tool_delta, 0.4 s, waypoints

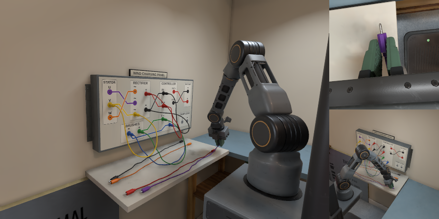R 319 321 974, 29 90 32, 76 0 -65, 12. Base. Camera 378, 0 15 99, 100 -3 0

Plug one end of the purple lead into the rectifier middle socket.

R435493369519500459488 B500500500
